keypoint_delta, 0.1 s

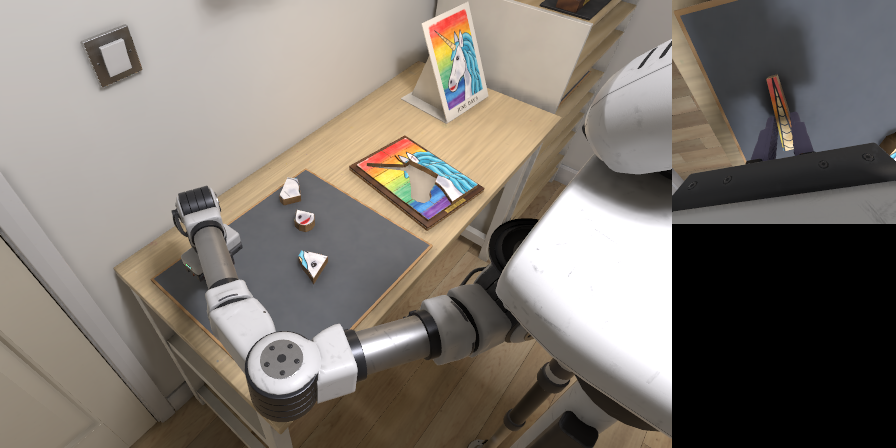R -244 803 561, 0 100 0, 63 0 77, 19. Base. Camera 842, 0 74 67, 100 0 0

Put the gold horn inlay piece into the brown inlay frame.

R501483501503500503497500497 B500500500
